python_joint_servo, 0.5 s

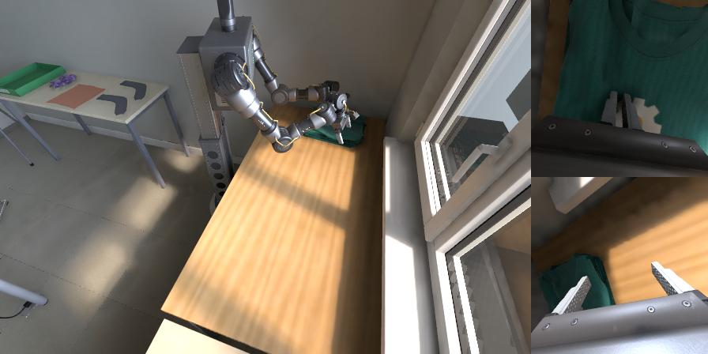R joints 26 -7 -14 96 -26 -102 -110, 594 -96 176, 39 2 -92, -45 -87 -21, 108. L joints 27 -10 -2 75 47 -84 -61, 618 202 62, 29 -8 -95, -32 -95 -1, 11. Torso joints 825. Base. Camera 239 -1094 963, -4 66 -75, 100 3 -3
right.servo_j([0.462, -0.126, -0.245, 1.670, -0.458, -1.781, -1.917])
right.gripper.move(0.108)
left.servo_j([0.476, -0.176, -0.042, 1.311, 0.820, -1.460, -1.057])
left.gripper.move(0.011)
torso.move(0.825)
base.move(0.000, 0.000, 0.000)

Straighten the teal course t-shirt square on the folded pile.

right.servo_j([0.463, -0.127, -0.244, 1.670, -0.458, -1.782, -1.918])
left.servo_j([0.444, -0.061, -0.225, 1.471, 0.925, -1.641, -1.005])
